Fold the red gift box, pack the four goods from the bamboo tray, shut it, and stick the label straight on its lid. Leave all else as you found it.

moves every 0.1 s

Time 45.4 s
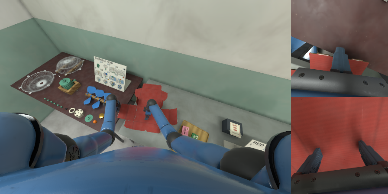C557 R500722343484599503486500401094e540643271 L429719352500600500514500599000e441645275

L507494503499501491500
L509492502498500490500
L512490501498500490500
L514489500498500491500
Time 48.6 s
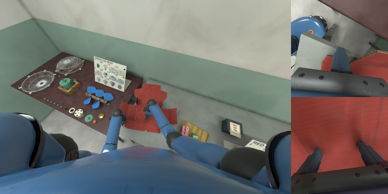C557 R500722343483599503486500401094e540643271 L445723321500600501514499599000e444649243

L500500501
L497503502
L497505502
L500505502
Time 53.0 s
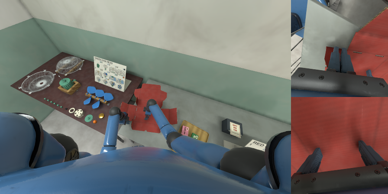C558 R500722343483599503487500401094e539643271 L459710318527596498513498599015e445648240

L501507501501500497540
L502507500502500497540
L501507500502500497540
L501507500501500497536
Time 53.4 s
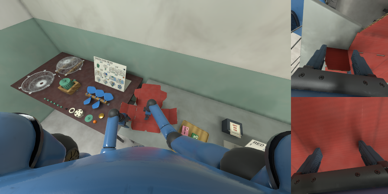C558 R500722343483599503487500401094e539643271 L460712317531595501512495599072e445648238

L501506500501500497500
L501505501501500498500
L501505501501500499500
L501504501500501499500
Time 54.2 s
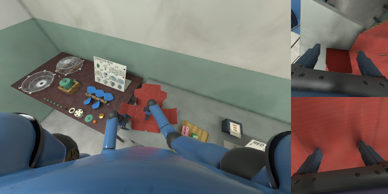C558 R500722343483599503487500401094e539643271 L460713317535594503513492599094e445648237

L510504502
L518506501
L518506500499499500500
L514504500499499500461
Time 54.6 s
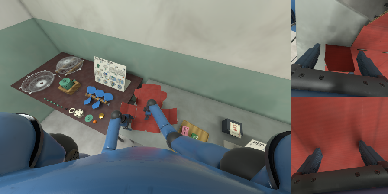C558 R500722343483599503487500401094e539643271 L466715316535594502512493599094e444648236

L507502501
L502502501
hold
hold
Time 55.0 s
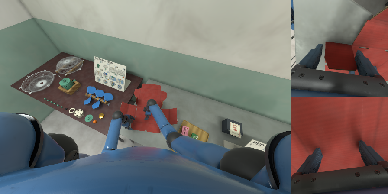C558 R500722343483599503487500401094e539643271 L468715316535594503512493599078e444648236

hold
L500503501499501500500
L500502503496501501500
L501501506490500501500
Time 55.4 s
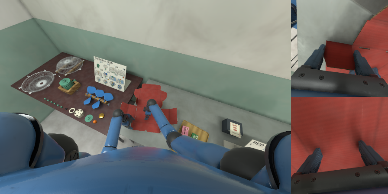C557 R500722343483599502487500401094e539643272 L468714316534594495513501599070e444649241

L501499509485499502500
L501498512482499502500
L502498513480500502500
L502499513481500502511
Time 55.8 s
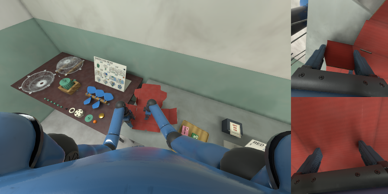C557 R500722343483599503487500401094e539643272 L469712319530590468512529595069e445648259

L501501510488500502500
hold
hold
hold
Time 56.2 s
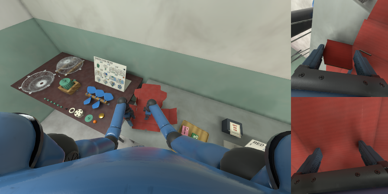C557 R500722343483599503487500401094e539643272 L469711320529586458512540591081e446647267

hold
L500501504501498500500
L497500508502491503500
L494497512503484507500
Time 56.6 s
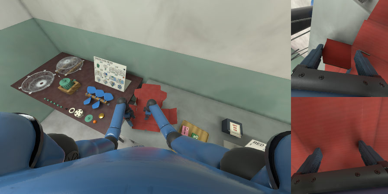C557 R500722343483599503487500401094e539643271 L468711321529587461506539592081e446647266

L493493516508481510500
L494489520513482512500
L497487523518489512500
L501487527520498511513
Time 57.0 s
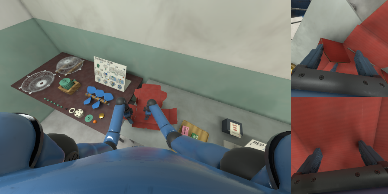C557 R500722343483599503486500401094e539643272 L466706327521596484479521596081e445648258

L506491531517509508500
L509495535513518505500
L511501534508522502500
L511503528503521500500
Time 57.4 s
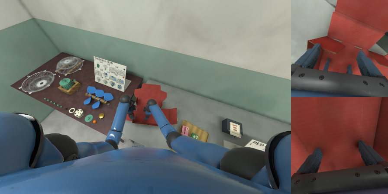C557 R500722343483598503486500401094e539643272 L470702339512599499500501600094e447648263

L507496520501513500500
L504487517501505500500
L504486530
L506490549501500500500
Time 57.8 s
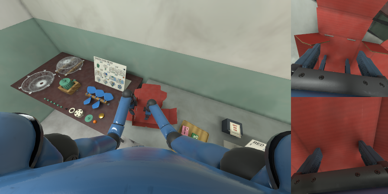C557 R500722343483599503486500401094e539643272 L472697349512599498513500599094e449646273

L505498559502500500500
L502505558504500500500
L499508547505499500500
L498508534505500501500
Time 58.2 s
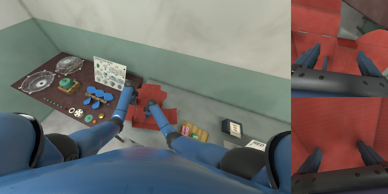C558 R500722343483599503486500401094e539643271 L473697371512599503512496599094e452638292

L498506518503500501500
L499504507
hold
hold
L500503501
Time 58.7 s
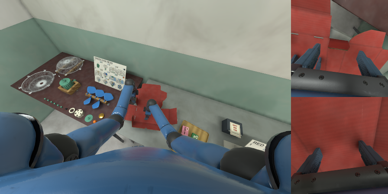C558 R500722343483599503486500401094e539643271 L473698376511599505512493599094e453636295

hold
L500503502
L499504503
L499504503
hold
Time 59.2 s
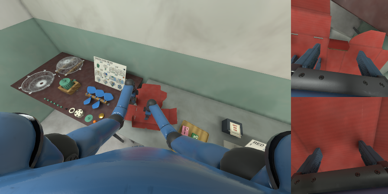C558 R500722343483599503486500401094e539643271 L473699376511599505512493599094e453636295

hold
L502512502
L504522503500500499500
L505530503
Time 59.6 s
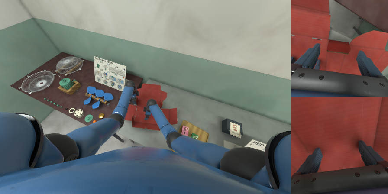C558 R500722343483599503486500401094e539643271 L474704376512599505512493599094e453635296

L504534504
L503530504
L502522503500501500461
L501512502
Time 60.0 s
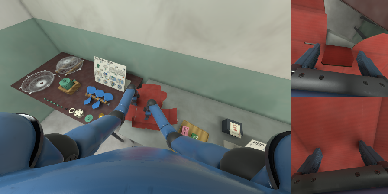C558 R500722343483599503486500401094e539643271 L475714377512599505513493599094e454633300

hold
hold
hold
hold
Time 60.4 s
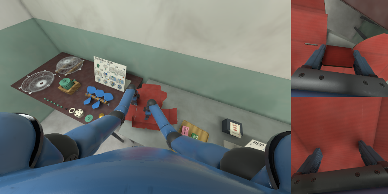C558 R500722343483599503486500401094e539643271 L475715377512599505513493599069e454633300

hold
hold
L500503502502499500500
L500501501508499499500
L500499499515499498500
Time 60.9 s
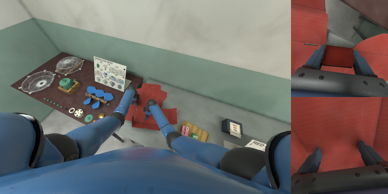C558 R500722343483599503486500401094e539643271 L475715377512599507513491599069e453635296

L499497496522499497500
L499497494527499496500
L499497493528499496500
L499498493526500497511
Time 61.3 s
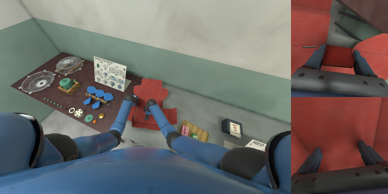C557 R500722343483599503486500401094e539643272 L475712373517588545511453588069e449646271

L499500496516500498500
hold
hold
hold
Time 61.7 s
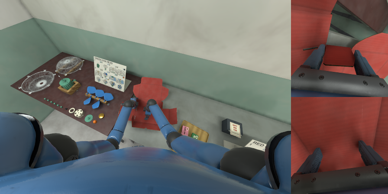C558 R500722343483599503486500401094e539643271 L475711372518581556510442581073e447648263

hold
L499503499500502500500
L497503496496510500500
L494502492492519501500
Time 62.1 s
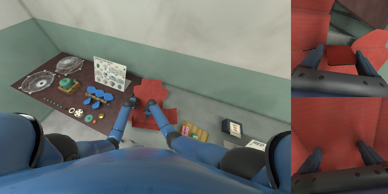C558 R500722343483599503486500401094e539643271 L474711372521581554515443581081e447648264

L492499489488524503500
L491495485485525505500
L492493482481520508500
L493493479479513510513
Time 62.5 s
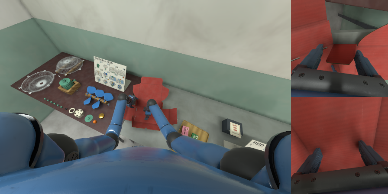C558 R500722343483599503486500401094e540643271 L471707367529592528545461580081e447646272

L493495474480506511500
L492498471482502510500
L494500474486501508500
L496503478489500506500
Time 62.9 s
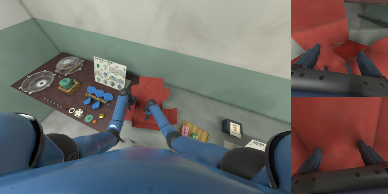C558 R500722343483598503486500401094e539643271 L468703356517599504553487584094e448645275

L497505486493500504500
hold
hold
hold
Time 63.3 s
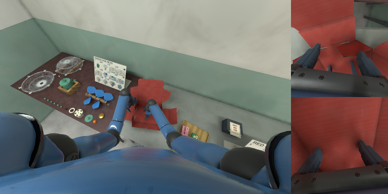C558 R500722343483599503486500401094e539643271 L468702353514599500553492584094e448645275

L499509492
L499511486
L499514484
R500510498 L499516486
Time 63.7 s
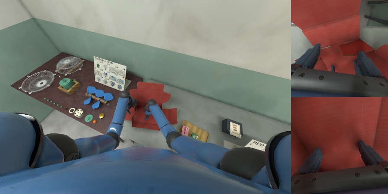C557 R500722343483599503486500401094e539643272 L468704349514599501553492584094e447646270

R500496499 L499516491
R500478499 L499515496
R499458501500499500500
R500450498 L499513499496500502500
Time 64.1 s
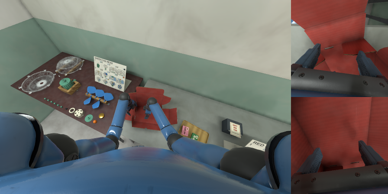C557 R500711342483599503487500401094e541644269 L467705347515599501553491584093e447647267

R506450493
R514456486
R528474478499500499500
R541492472499500498500
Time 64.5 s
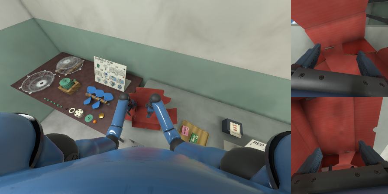C557 R506692336483599503487501401094e545647261 L468705346515599501554491584093e447647268

R548501470499500497500
R549503470499500497500
R545504472
R537507476499500498500
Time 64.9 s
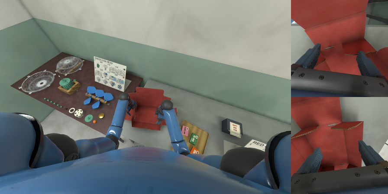C557 R526692322486599503487501401094e551649245 L467705347515599501554491584093e447647268

R522517487
R508528497
R501530500
R500526500
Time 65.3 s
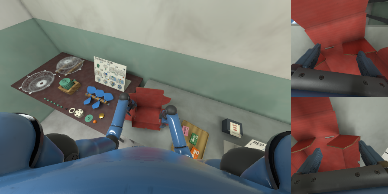C557 R532701318488599502487501401094e552649239 L467705346515599501554491584093e447647268

R500518502
R501510506
R502502512
R502496518
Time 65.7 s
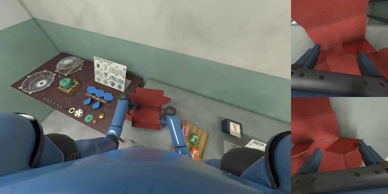C557 R532705319488599502487501401094e552649240 L467706347515599501554491584093e447647268

R502495521
R502496522
R502499521
R502501521500500500490
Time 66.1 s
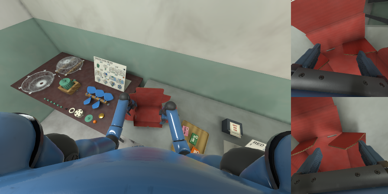C558 R533703327488599502487500401094e551649248 L467706347515599501554491584094e447647267

R502503520 L499511499
R501506518
R501510518
R501512519
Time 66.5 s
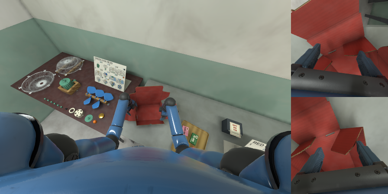C557 R534704335488599501487499401085e550648256 L468706347515599501554491584094e447647268

R502512516
R502512511501500500489
R501509506
R500506502
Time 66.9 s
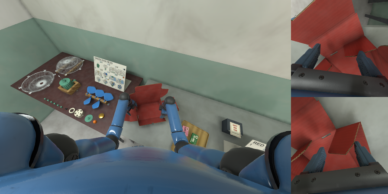C558 R534707339488599502487500401073e550647259 L467706347515599501554491584094e447647267

R499504500
hold
hold
hold
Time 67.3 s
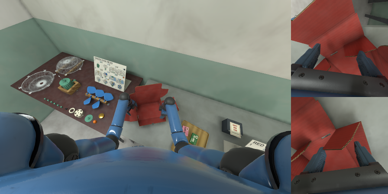C558 R534707338488599502487501401073e550647258 L468706347515599501554491584094e447647267

R492511514
R484520525
R483525525
R488526519
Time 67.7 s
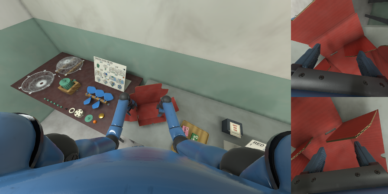C558 R529714346488599502487500401073e548645267 L468706347515599501554491584094e447647267

R494523510
R498517501500500500500
R497510490
R494504482
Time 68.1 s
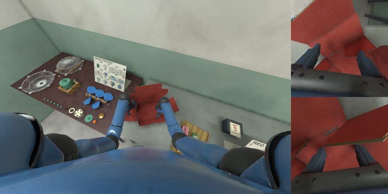C558 R527721347488599502487500401073e547644269 L468706347515599501554491584094e447647267

R490503475
R487504473
R486505475
R488504481
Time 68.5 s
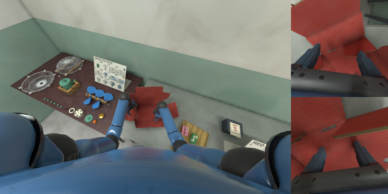C558 R522721336488599502487501401073e548647259 L468706347515599501554491584094e447647267

R493501490
R498495497499500500487
R503477497
R507459494500500500477
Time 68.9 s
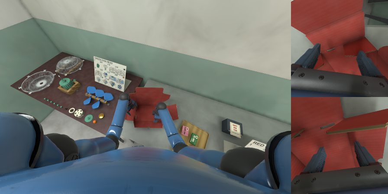C558 R520718333488599501487500401073e548648255 L468706347515599501554491584094e447647267

R512453489500497500500
R518454486500495500500
R528467481
R534481479499499500500
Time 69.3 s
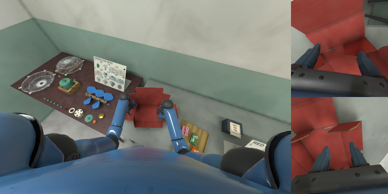C558 R529696326488599502492501400050e551649247 L468706347515599501554491584094e447647267

R523492486
hold
hold
hold
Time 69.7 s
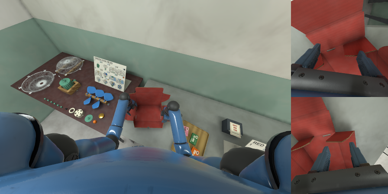C558 R535694322488599501492500400050e552649243 L467706347515599501554491584094e447647267

hold
R503508506499497500500 L498512498
R505514510499494500500 L499513498
R503515509 L499515498
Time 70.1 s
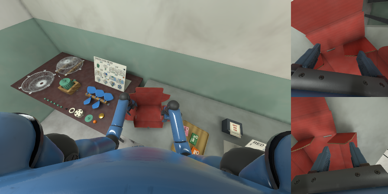C557 R536697324488599500496500400050e551649246 L468706347515599502554490584094e447647268

R501513507 L498516497
R500509507
R500506508
R500506512
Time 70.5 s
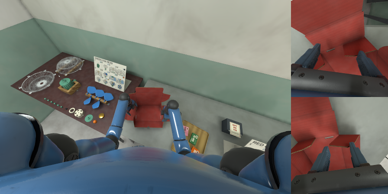C557 R536699326488599500497499400051e551649248 L468706348516599503554489584094e447647268

R500505516
R500506520
R500508522
R500510525
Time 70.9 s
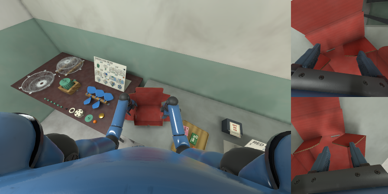C557 R536698334488599499497499400050e551648256 L468706348516599503554489584094e447647268

R500512526501500500500
R500514526503499500500
R499515524504499499500
R499516522505500499500
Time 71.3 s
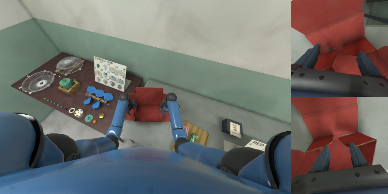C557 R536701344488599502498502400050e550646264 L468706347516599503554489584094e447647267

R499516519505501500500
R499516515504501500500
R499515511503500500495
R499515505 L499512498
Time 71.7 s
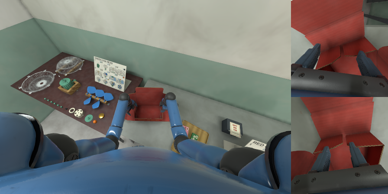C557 R536705350488599508498507400050e550645267 L468706347516599503554489584094e447647267

R499514501 L499510498
R499514500 L499510498
R499514499
L499510498
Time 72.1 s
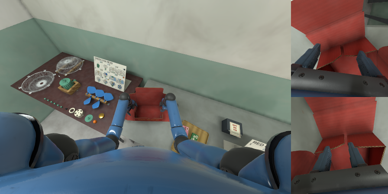C557 R536705351488599511498510401045e550646266 L468706347515599502554490584094e447647268

hold
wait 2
R499513499 L501508498
R499512499 L503505498
L503495498
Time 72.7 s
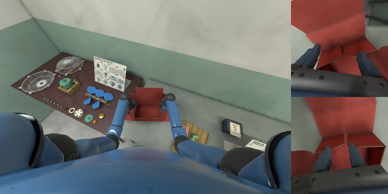C558 R537705351489599510497510401045e550646266 L468705346514599500553492585094e448647268

L501486499496499501460
L496487503496489501460
L492494505496477502460
L490497505495471503461
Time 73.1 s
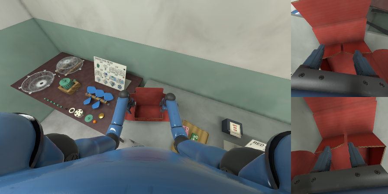C558 R536705351489599510497510401045e550646266 L466700347512599498532498595067e447647269

L490498505495470502500
L489498505495469502500
L489498505495469503500
L489498505495469503500
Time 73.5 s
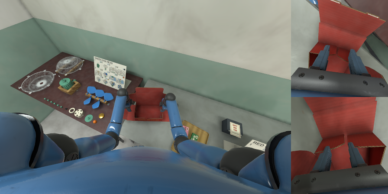C558 R536705351489599510497510401045e550646266 L461698348510599496485505599050e447646272

L488499504495469502508
L487500504495469502500
L487500503495469501500
L486500503496469499500
